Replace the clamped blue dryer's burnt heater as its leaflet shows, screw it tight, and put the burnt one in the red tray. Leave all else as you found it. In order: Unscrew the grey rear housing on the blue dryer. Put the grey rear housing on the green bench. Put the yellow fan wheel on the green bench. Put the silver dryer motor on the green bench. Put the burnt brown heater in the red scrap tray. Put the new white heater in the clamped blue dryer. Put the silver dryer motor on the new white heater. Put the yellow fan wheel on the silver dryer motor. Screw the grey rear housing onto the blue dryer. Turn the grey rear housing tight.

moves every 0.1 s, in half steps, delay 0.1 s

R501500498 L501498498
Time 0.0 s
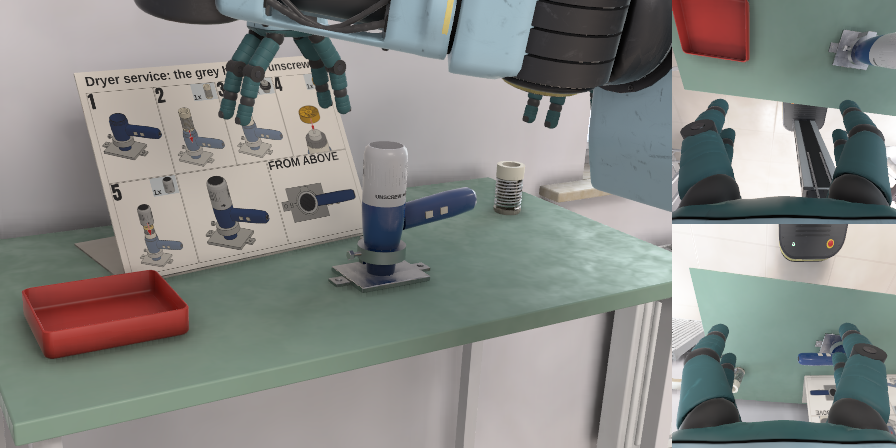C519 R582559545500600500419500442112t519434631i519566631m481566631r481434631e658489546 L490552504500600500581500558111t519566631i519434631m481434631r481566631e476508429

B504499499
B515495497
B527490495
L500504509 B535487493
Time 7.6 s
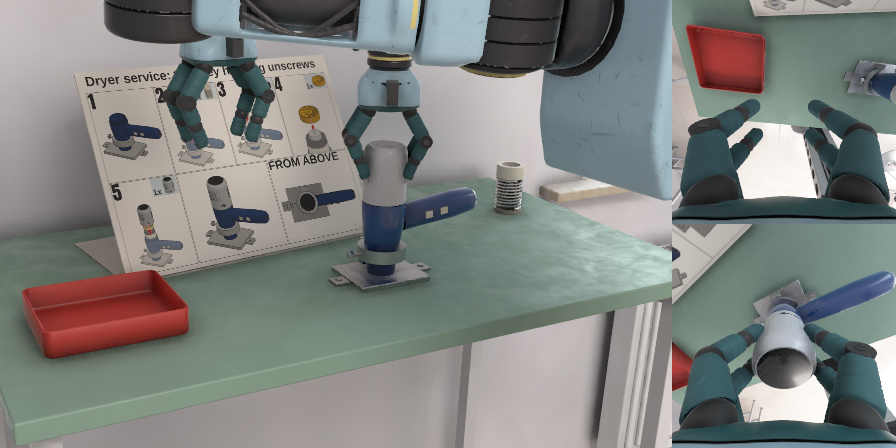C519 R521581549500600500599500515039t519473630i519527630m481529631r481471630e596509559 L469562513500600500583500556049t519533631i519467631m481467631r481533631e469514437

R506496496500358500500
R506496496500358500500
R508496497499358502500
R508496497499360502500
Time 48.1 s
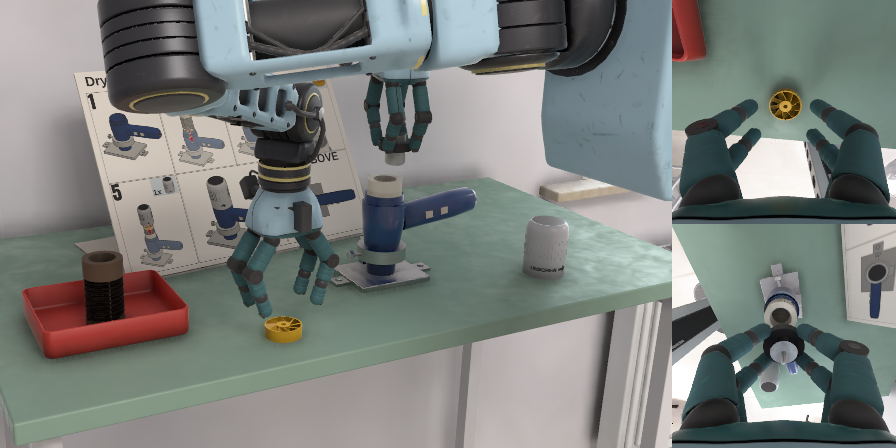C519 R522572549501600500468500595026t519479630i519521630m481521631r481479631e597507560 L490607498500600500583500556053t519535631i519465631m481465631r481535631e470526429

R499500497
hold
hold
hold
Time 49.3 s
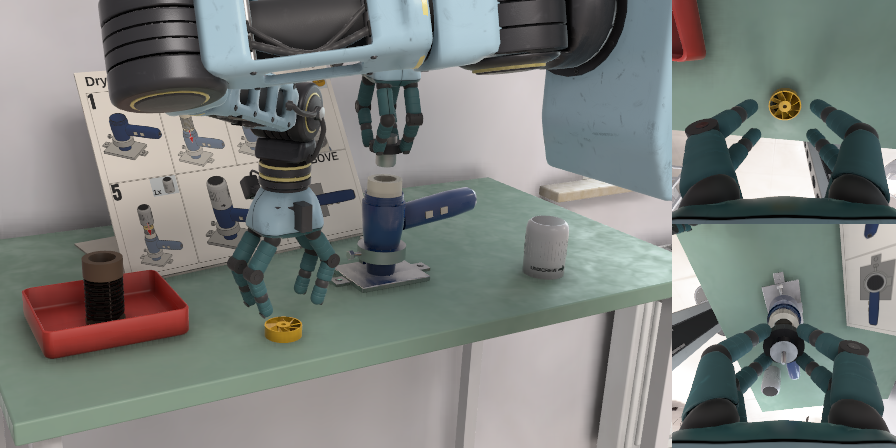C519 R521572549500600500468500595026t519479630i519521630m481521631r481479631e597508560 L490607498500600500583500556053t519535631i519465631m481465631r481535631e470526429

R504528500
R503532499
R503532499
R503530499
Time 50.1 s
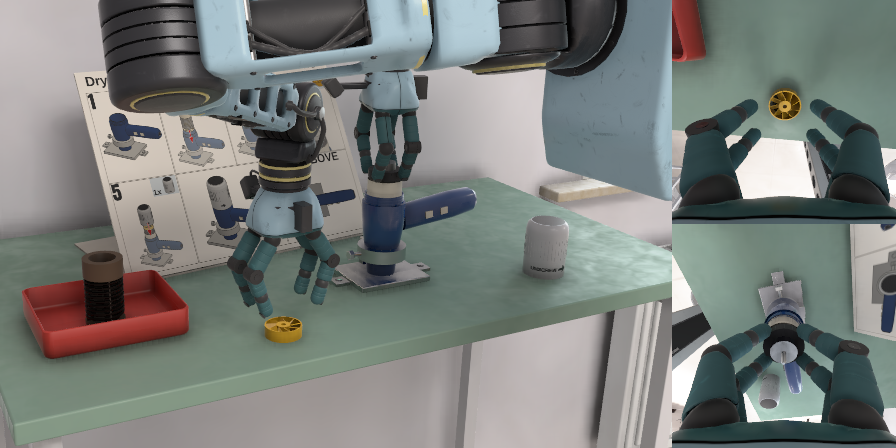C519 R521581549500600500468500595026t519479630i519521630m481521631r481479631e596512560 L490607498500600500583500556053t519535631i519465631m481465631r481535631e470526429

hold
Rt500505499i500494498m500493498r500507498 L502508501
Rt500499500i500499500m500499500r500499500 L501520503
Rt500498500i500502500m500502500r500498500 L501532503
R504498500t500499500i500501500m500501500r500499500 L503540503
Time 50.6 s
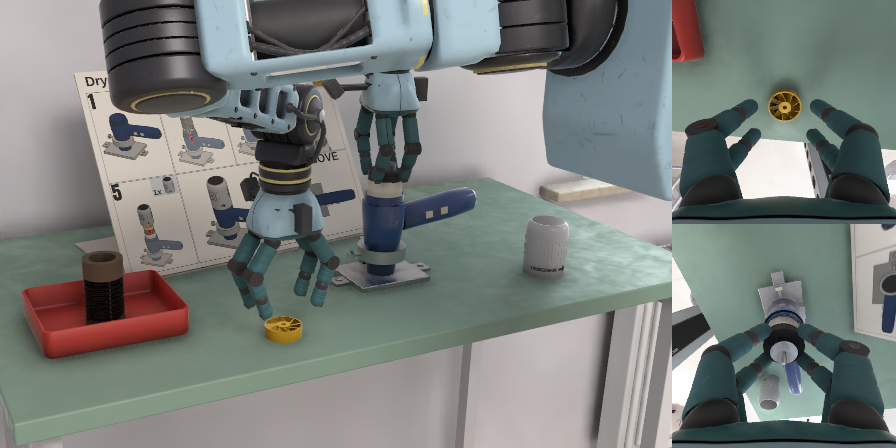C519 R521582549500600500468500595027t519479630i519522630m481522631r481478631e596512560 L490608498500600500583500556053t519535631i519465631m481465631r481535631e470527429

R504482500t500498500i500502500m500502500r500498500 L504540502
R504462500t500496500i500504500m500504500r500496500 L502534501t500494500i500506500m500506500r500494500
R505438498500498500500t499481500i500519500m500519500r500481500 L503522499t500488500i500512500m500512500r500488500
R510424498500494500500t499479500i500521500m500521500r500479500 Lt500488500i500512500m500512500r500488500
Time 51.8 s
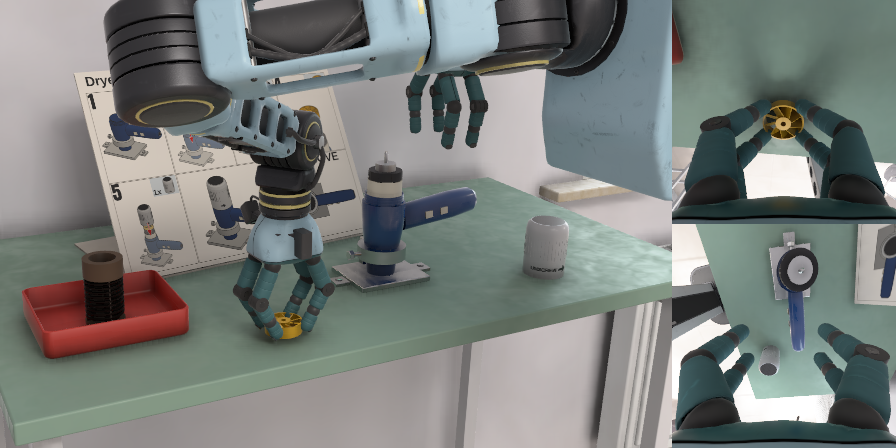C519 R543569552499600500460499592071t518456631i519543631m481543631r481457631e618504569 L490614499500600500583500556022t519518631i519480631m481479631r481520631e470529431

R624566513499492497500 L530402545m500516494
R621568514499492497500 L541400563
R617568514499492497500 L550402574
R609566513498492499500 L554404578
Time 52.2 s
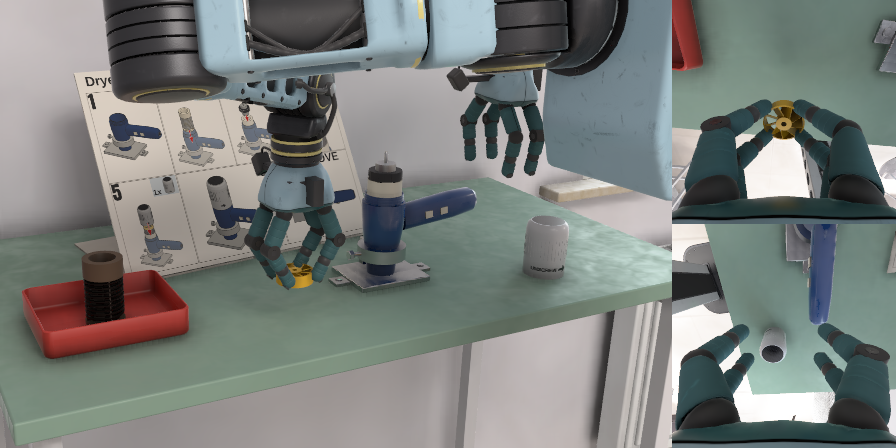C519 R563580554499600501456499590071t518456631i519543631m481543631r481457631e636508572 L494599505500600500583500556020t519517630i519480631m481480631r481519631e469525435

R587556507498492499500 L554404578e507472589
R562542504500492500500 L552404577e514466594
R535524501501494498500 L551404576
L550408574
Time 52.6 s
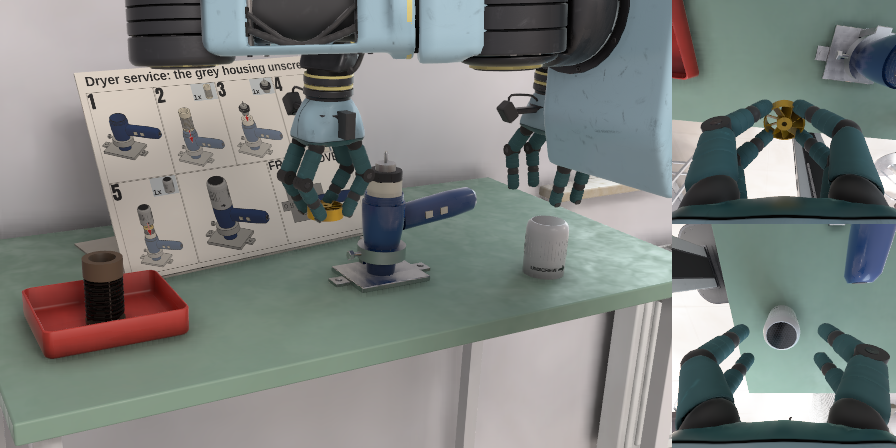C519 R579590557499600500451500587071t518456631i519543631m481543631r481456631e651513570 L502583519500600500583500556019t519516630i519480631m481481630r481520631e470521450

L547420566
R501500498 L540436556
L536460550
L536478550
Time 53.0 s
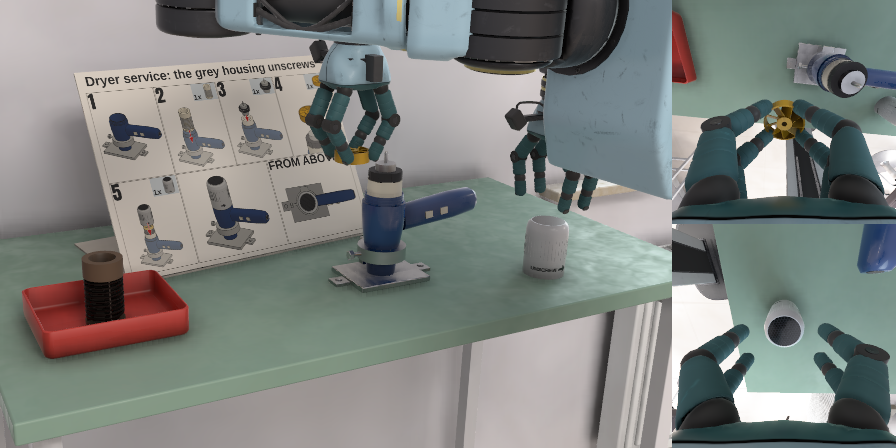C519 R581591557500600500450500587071t518456631i519543631m481543631r481456631e653514570 L510569531500600499583500556019t519516630i519480631m481481630r481520631e474516463

L542494561
L548500573
L547502570t499493498r500485495
L538502555
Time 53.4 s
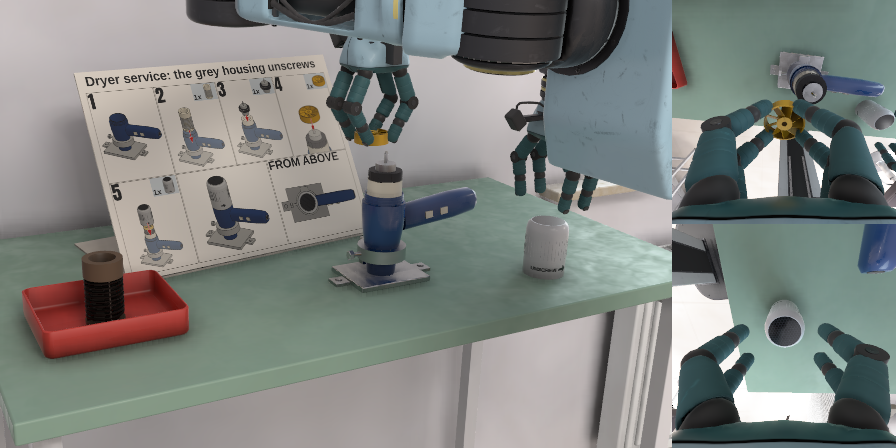C519 R581591557500600500450500587071t518456631i519543631m481543631r481456631e652514570 L516567541500600499583500556019t519516630i519481630m481481630r481520631e480515474

L523502531
hold
L502500501
hold
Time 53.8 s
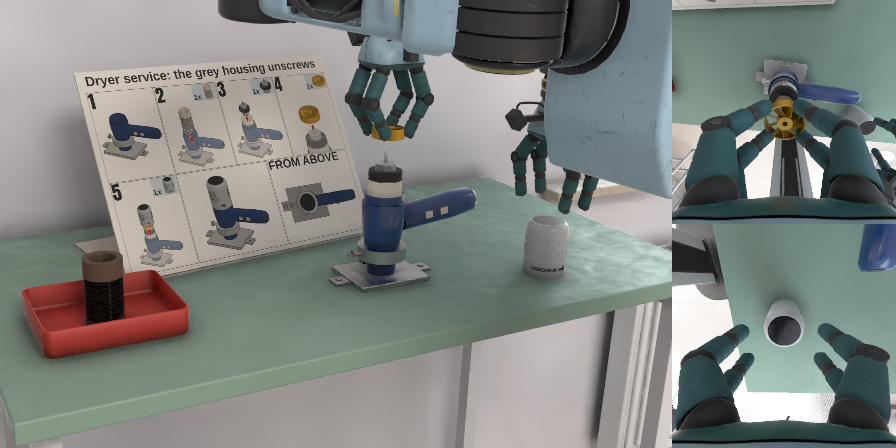C519 R581591557500600500450500587071t518456631i519543631m481543631r481456631e652514570 L522567549500600499583501556019t519516630i519481630m481481630r481520631e485515481

hold
hold
hold
hold
R497498497 L498500495
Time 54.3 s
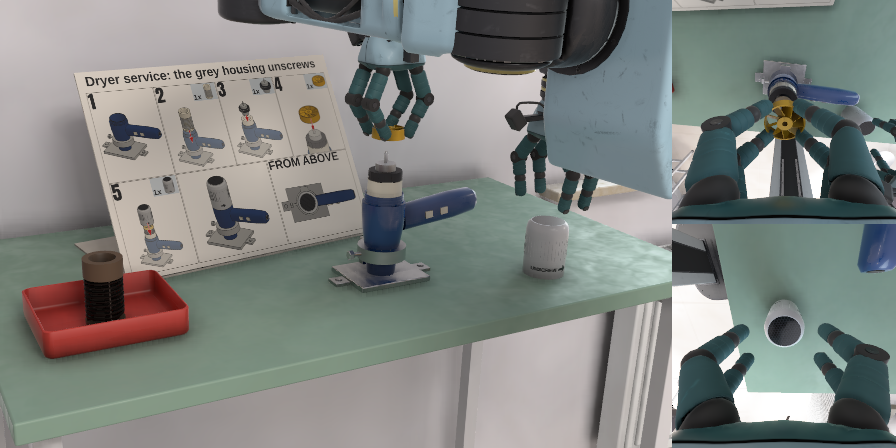C519 R581591557500600500450500587071t518456631i519543631m481543631r481456631e653514570 L521567549500600500583500556019t520516631i519481630m481481630r481520631e485515481

hold
hold
hold
hold
R502500496 L499508497i500514495m500513496r500484494
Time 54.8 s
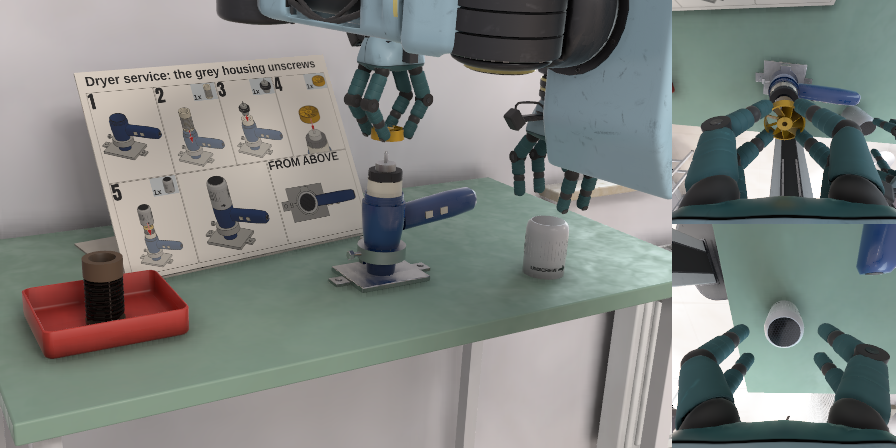C519 R580591557500600500450500587071t518456631i519543631m481543631r481456631e652514570 L521567549500600500583500556020t520518631i519481630m481481630r481520631e485515481

L499518497
L499526497
L499528497
L501528498
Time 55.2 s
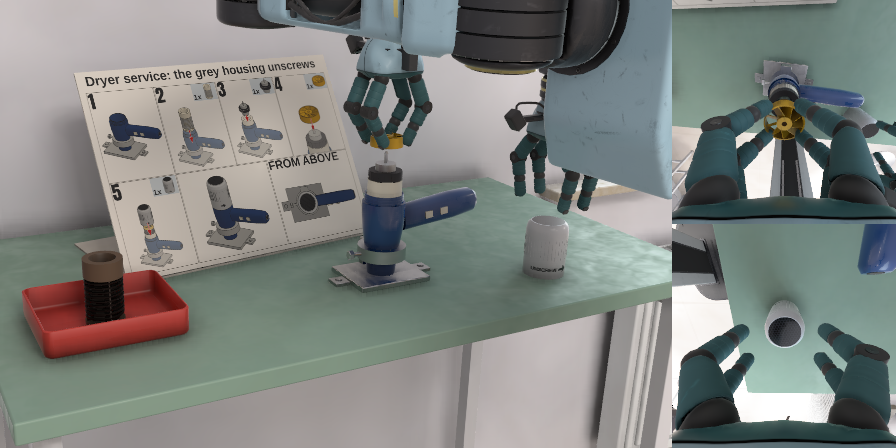C519 R580591557500600500450500587071t518456631i519543631m481543631r481456631e652514570 L521570549500600500583500556021t520518631i519481630m481481630r481520631e485516481

L502528496
L502526496
L500522496
L499514497
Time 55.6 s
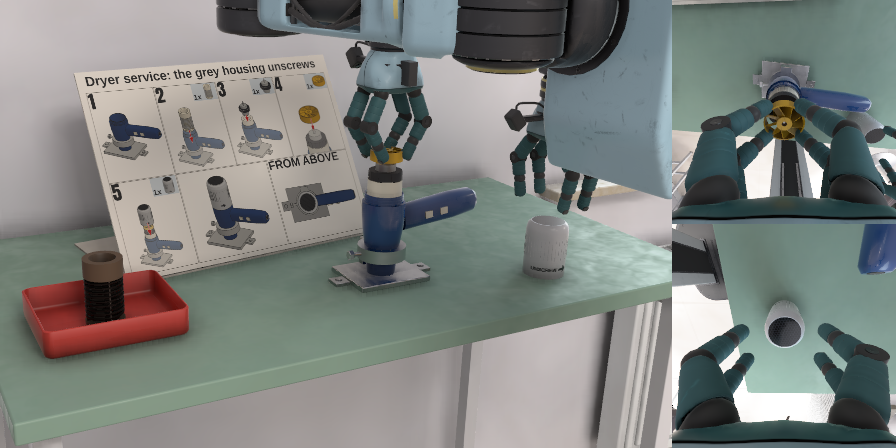C519 R580591557500600500450500587071t518456631i519543631m481543631r481456631e652514570 L521575549500600500583500556021t520518631i519481630m481481630r481520631e485518481

hold
Li501514495m501514495r501485494
hold
hold
R500514500 Lt499496499i501507498m501507498r501492498
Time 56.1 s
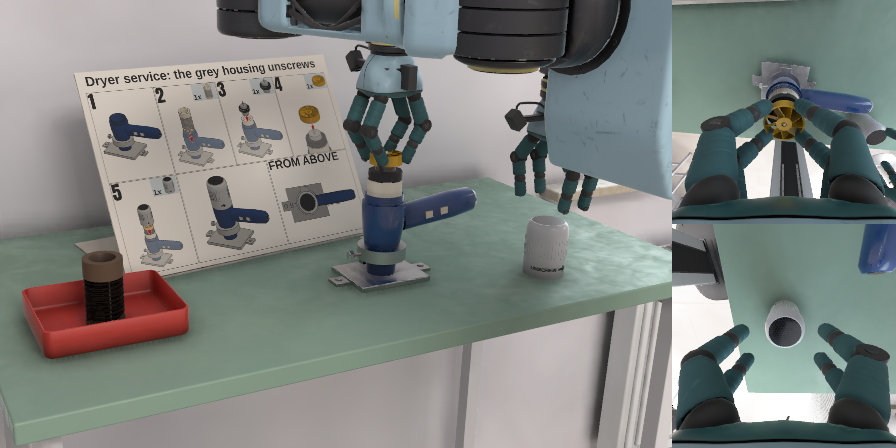C519 R581591557500600500450500587071t518456631i519543631m481543631r481456631e652514570 L521576549500600500583500556021t520518631i519480630m481481630r481519630e485519481

R500530500 L499502497t500501500i500501500m500501500r500500501
R500544500 Lt500502500i500498500m500498500r500502500
R500552500 L499498497t500504500i500496500m500496500r500504500
R500554500 L501484498t499512500i500489500m500489500r500510500
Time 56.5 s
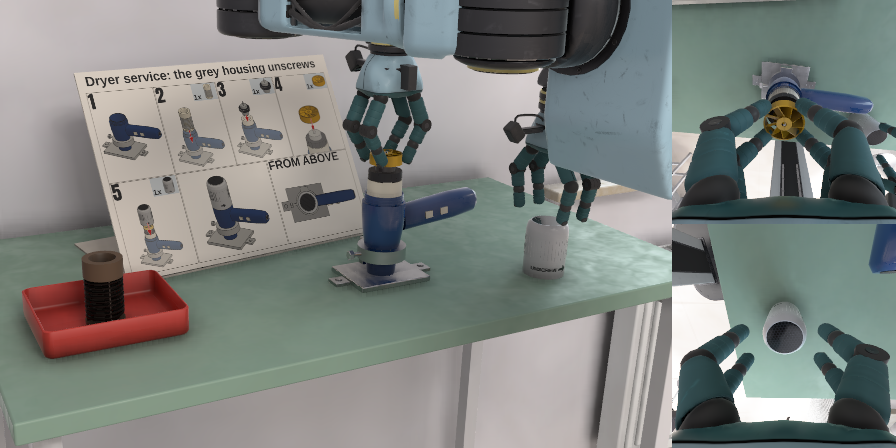C519 R580596557500600500450500587071t518456631i519543631m481543631r481456631e651515570 L521576549500600500583500556025t521520631i519479631m481479631r481522631e485519481

R502556496 L499466497t499516500i500485500m500485500r500515500
R502550496 L486448496t498512500i500489500m500489500r500511500
R502544496t500507500i500493500m500494500r500506500e488512503 L466442493t499505500i500495500m500495500r500505500
R501530498t500513500i500487500m500488500r500513500 L434452489t499500500
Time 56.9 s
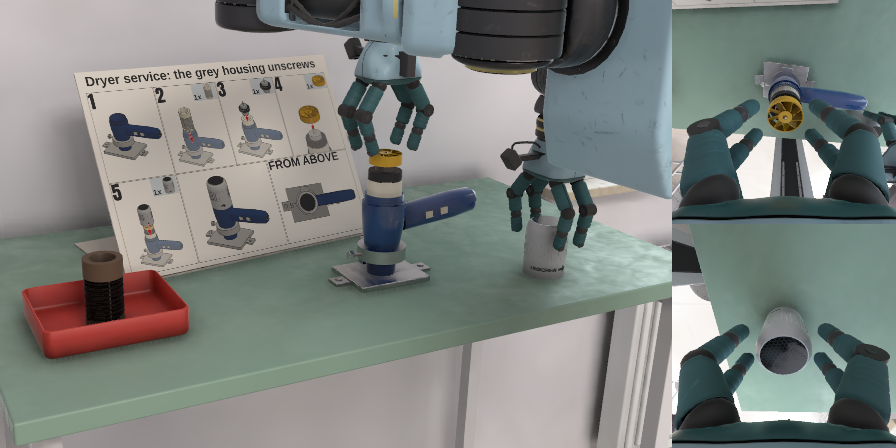C519 R581606557500600500450500587071t518456631i519543631m481543631r481457631e649519571 L520570549500600500583500556051t519534631i519466631m481466631r481534631e484517481

R499516497t500513500m500488500 L405468487i500501500m500501500
Rt500512500i500488500m500488500r500512500 L383482486
Rt500510500i500489500m500488500r500511500 L373488483
Rt500503500i500494499m500495499r500505499 L369490483
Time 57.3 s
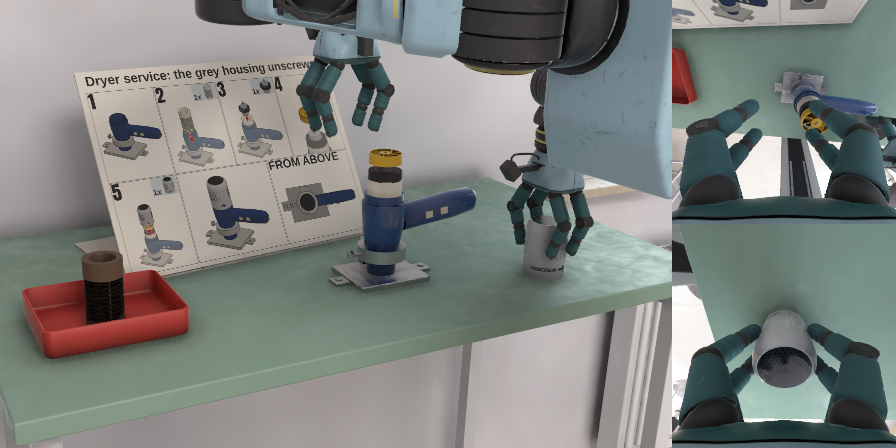C519 R580609557500600500450500587044t518470631i519531631m481531631r481470631e648520571 L501565547500600500583500556051t519534631i519466631m481467631r481533631e479514473

R501498498t500507498i500487497m500487497r500511497 L367490482
R501484498t500512496i500480494m500480494r500519494 L369488483
R501464498t500512497i500481495r500518495 L369488483
R493432497m500482495 L375488484
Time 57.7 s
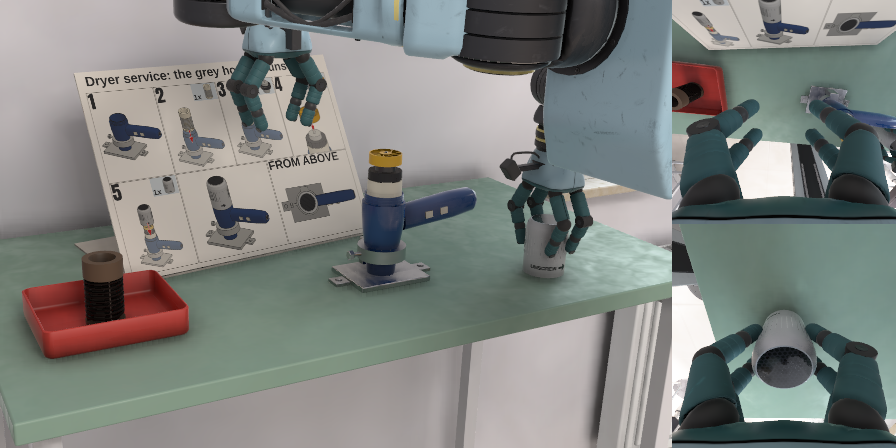C519 R580608557500600500450500587042t519471630i519529631m481530631r481471631e648520571 L482563544501600500583500556051t519534631i519467631m481467631r481533631e476514468

R482408496500502500500 L381490485
R460394492500504500500 L405492487
R439392489 L429494491
R422396488498504499500 L459496494
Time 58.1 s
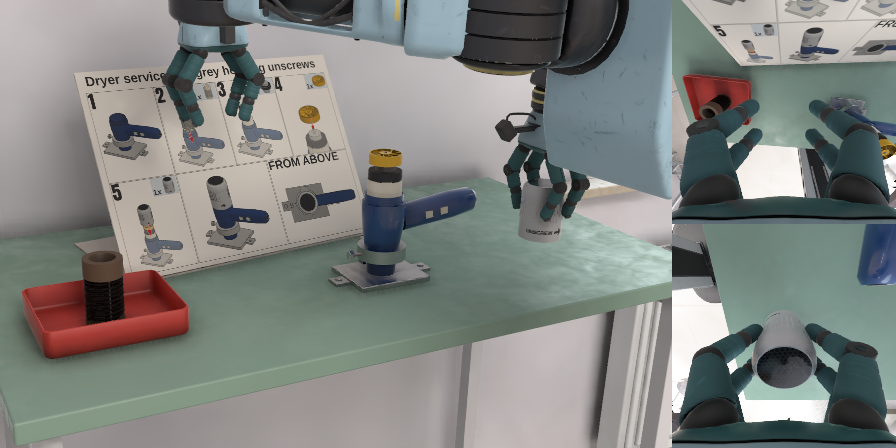C519 R575591556500600500452499587042t519471630i519529631m481530631r481471631e647513571 L461562542501600500583499556051t519534631i519467631m481467631r481533631e476514467

R414400486498504499500e421452503
R407404486500504500500e412456499
R404408484500504500500e410458494
R398414482500504500500
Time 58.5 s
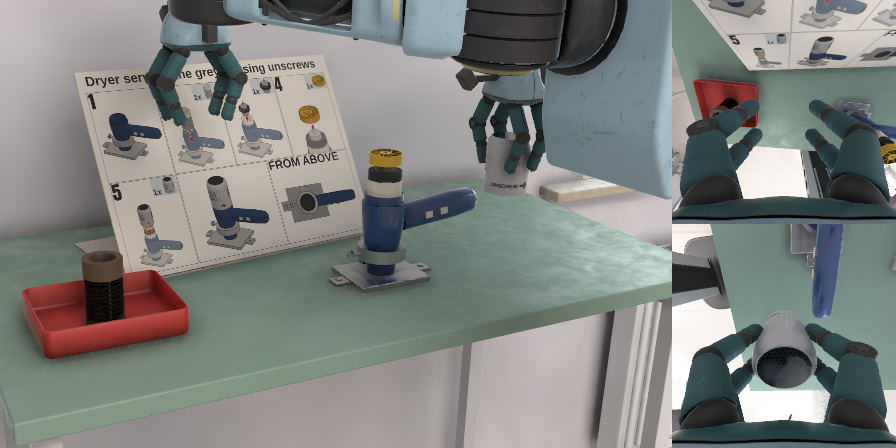C519 R559574554500600500454500589042t519471630i519529631m481530631r481471630e633506571 L459562542500600500583500556051t519534631i519467631m481467631r481533631e476513467

R394422482499504502500
R388434481501504503500
R383446481501504503500
R383462481501504503500
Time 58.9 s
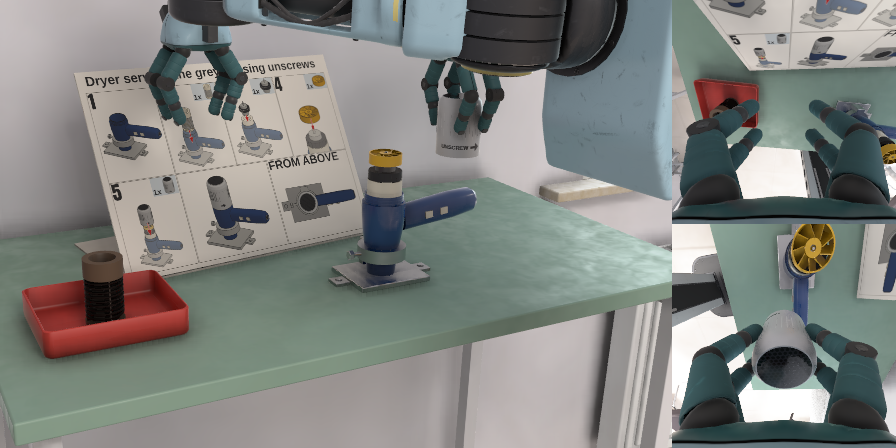C519 R543563552500600500456501590042t519471630i519529631m481530631r481471631e620502569 L459562542500600500583500556051t519534631i519467631m481467631r481533631e476514467

R387474483501506503500
R407486486
R433496489501504503500
R463500494
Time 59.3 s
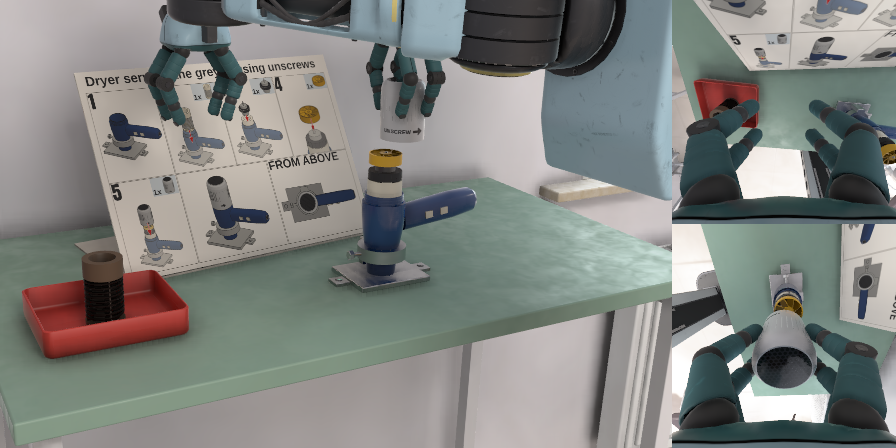C519 R525559549501600499458501591042t519471630i519529631m481530631r481471630e602502561 L459562542500600500583500556051t519534631i519467631m481467631r481533631e476514467

hold
hold
hold
hold
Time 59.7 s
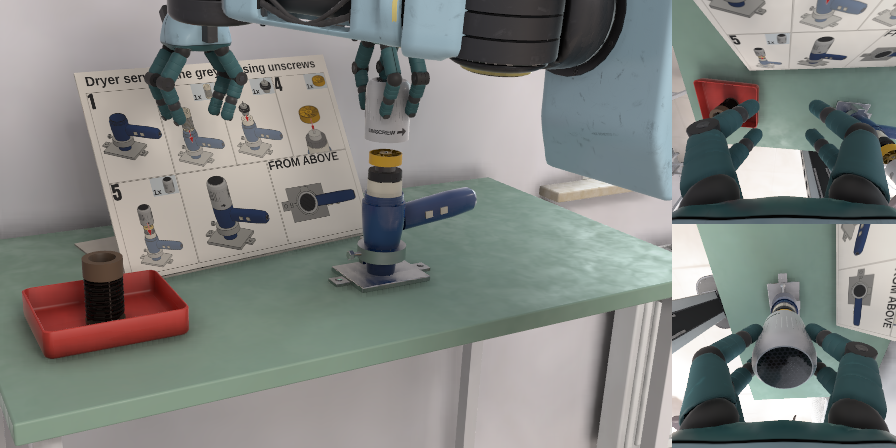C519 R521559548500600500459500591042t519471630i519529631m481530631r481471631e597502559 L459562542500600500583500556051t519534631i519467631m481467631r481533631e476514467

hold
hold
hold
R504498502 L506498501
hold
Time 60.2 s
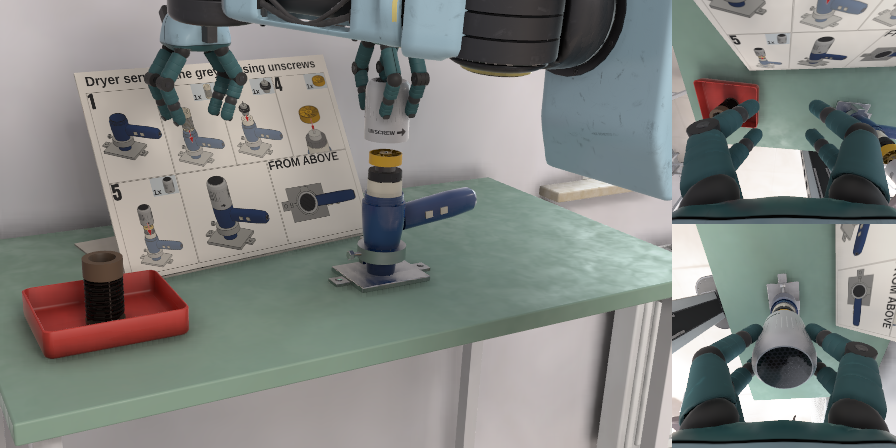C519 R521559548500600500459500591042t519471630i519529631m481530631r481471631e598502559 L459562542500600500583500556051t519534631i519467631m481467631r481533631e476514467

hold
R504500500
hold
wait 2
R505512498
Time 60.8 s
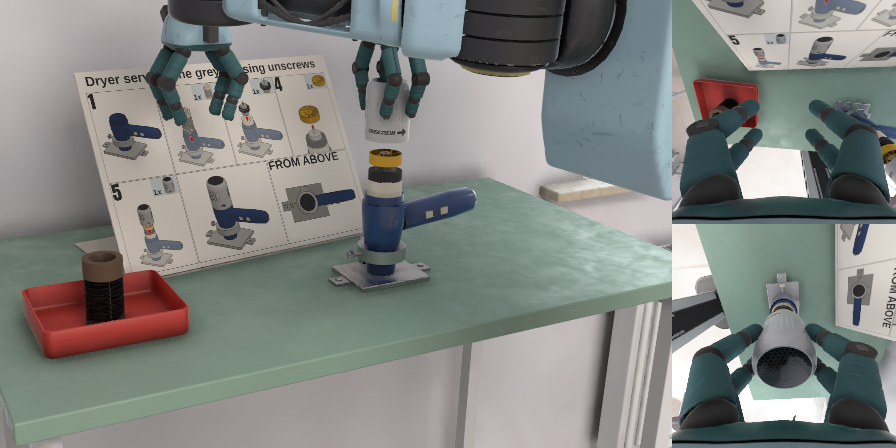C519 R521559549500600500459500591042t519471630i519529631m481530631r481471630e598502559 L459562542500600500583500556051t519534631i519467631m481467631r481533631e476514467

R503526497501500498500
R503542497
R503550499
R503554499500488500500
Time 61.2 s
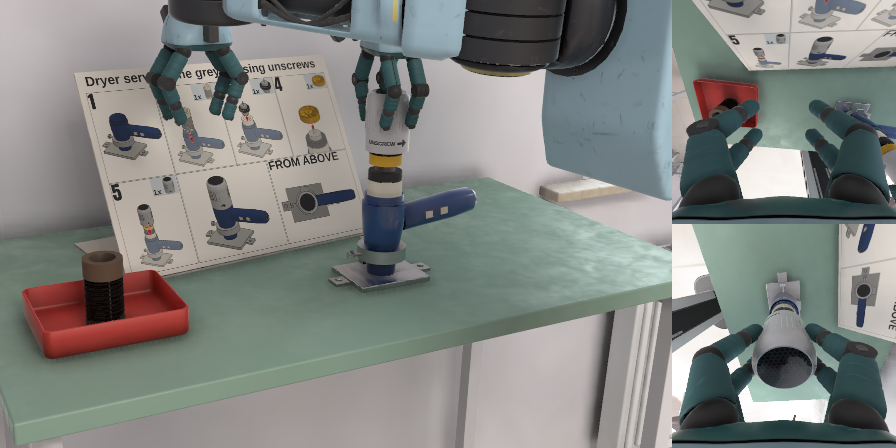C519 R521564549501600500459500591042t519471630i519529631m481530631r481471630e597504559 L459562542500600500583500556051t519534631i519467631m481467631r481533631e476514467

R504554500500476500500
R504548500500464500500
R504540500499456502500
R503528497499452502500
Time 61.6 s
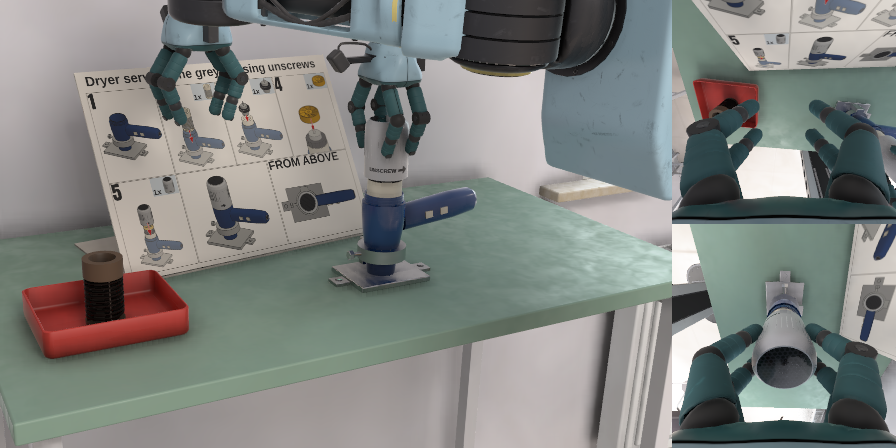C519 R521573549501600500446500584042t519471630i519529631m481530631r481471630e597508559 L459562542500600500583500556051t519534631i519467631m481467631r481533631e476514467

R503520499500452500500e496510498
R503514499502452501500e495504497
R503510499500452500500
R503510499499452502500
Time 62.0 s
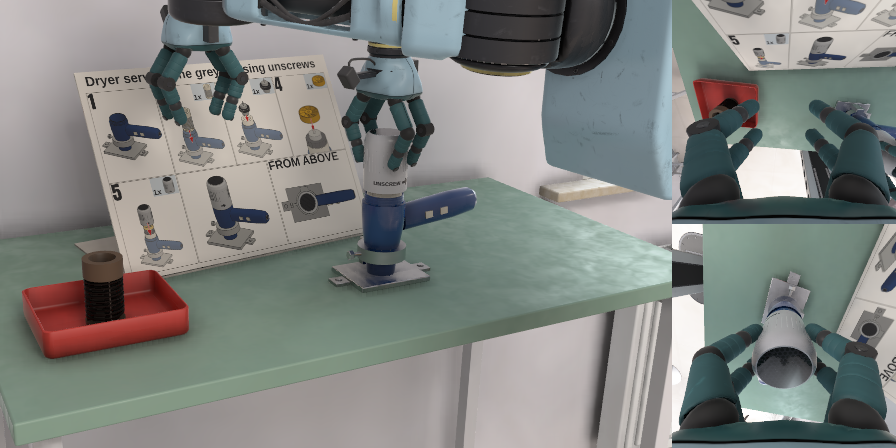C519 R521577549501600500425500566042t519471630i519529631m481530631r481471630e596510560 L459562542500600500583500556051t519534631i519467631m481467631r481533631e476514467

R504510500500452500500
R504512500500452500500
R504512500500456500500
R503508499500468500500
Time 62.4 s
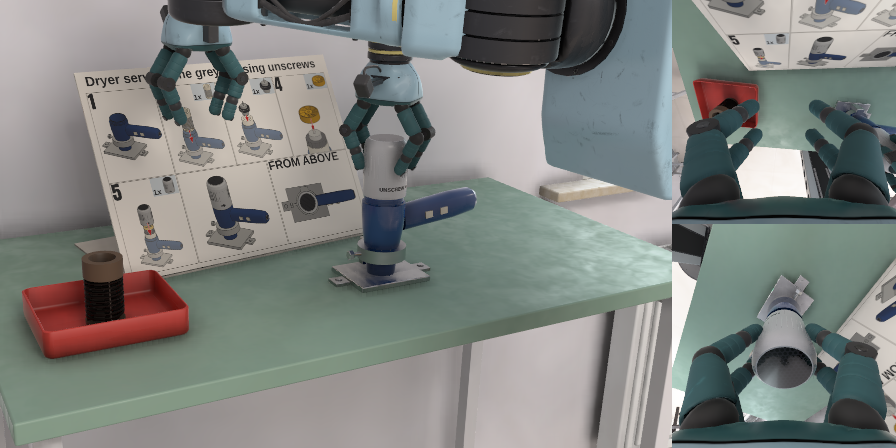C519 R521579549500600500409500542042t519471630i519529631m481530631r481471631e596512560 L459562542500600500583500556051t519534631i519467631m481467631r481533631e476514467

hold
hold
hold
hold
R505502498500542500500t499519494i501470489m501472490r501529490
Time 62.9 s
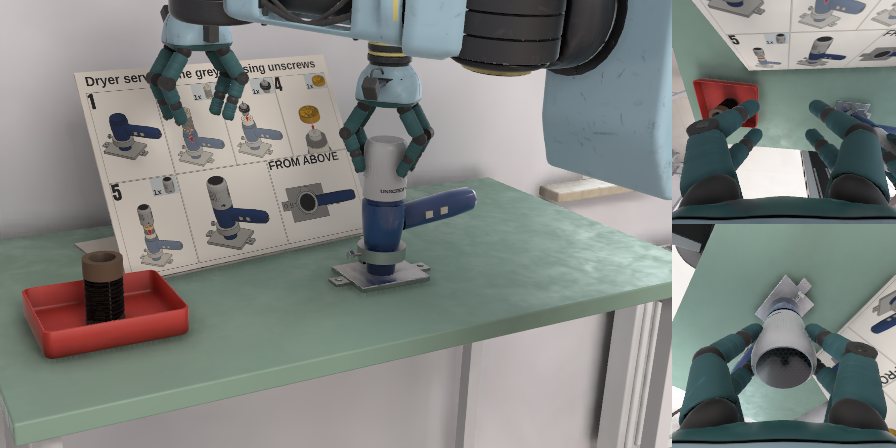C519 R521579549500600500406500533042t519471630i519529631m481529630r481471631e596512560 L459562542500600500583500556051t519534631i519467631m481467631r481533631e476514467

R505504498500588500500t499527490i501459480m501461482r501540482
R504504500500626500500i501458480m501459481r501541481
R503502499500638500500t499527490i501458479m501459481r501540481
R503502499500642500500i501458479m501459481r501540481
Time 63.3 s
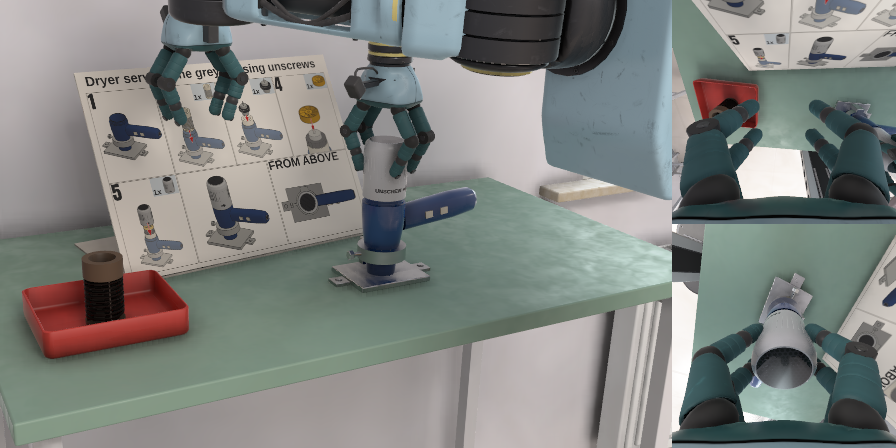C519 R521579549500600500425500566040t519472630i519529630m481529630r481472630e596512560 L459562542500600500583500556051t519534631i519467631m481467631r481533631e476514467

R503502499500642500500e494490495
R503502499500642500500
R504502500500644500500
R504502500500644500500
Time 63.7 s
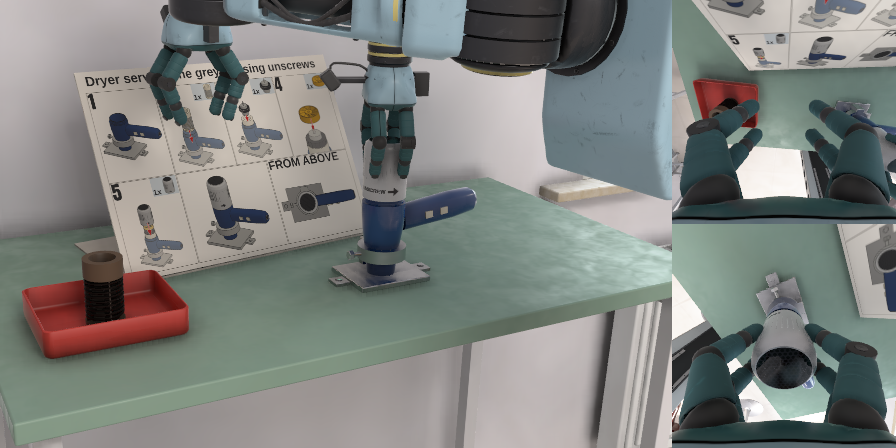C519 R521580549500600500497500600040t519472630i519528630m481529630r481472630e596510559 L459562542500600500583500556051t519534631i519467631m481467631r481533631e476514467

R504502500500644500500
R504502500500642500500i501459479m501460481r501540481
R504502500500642500500i501459479m501460481r501540481
R504502500500644500500i501459479m501460481r501540481
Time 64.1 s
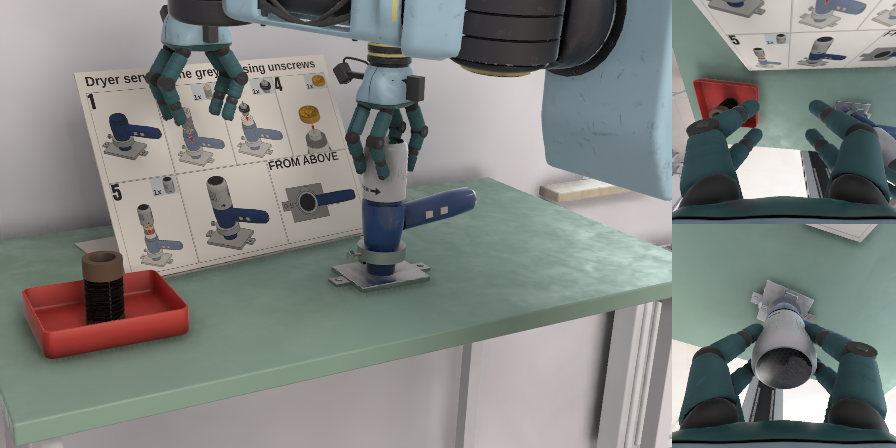C519 R521580549500600500572500570040t519472630i519528630m481529630r481472630e596509559 L459562542500600500583500556051t519534631i519467631m481467631r481533631e476514467

R504502500500644500500i501459479m501460481r501540481
R504502500500644500500i501459480m501460481r501540481e494482493
R504502500500644500500i501459480m501460481r501540481
R504502500500644500500i501459479m501460481r501540481
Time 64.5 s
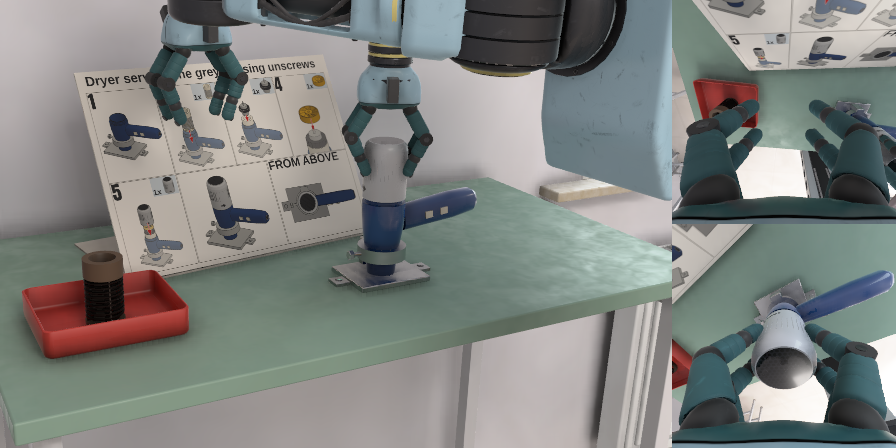C519 R521580549500600499599500485040t519472630i519528630m481528630r481472630e595506558 L459562542500600500583500556051t519534631i519467631m481467631r481533631e476514467

R503502499500642500500i501459479m501460481r501540481
R503502499500642500500i501459480m502460481r502540481
R504502500500642500500i502459480m502460481r502540481
R504502500500642500500i502459480m502460481r502540481
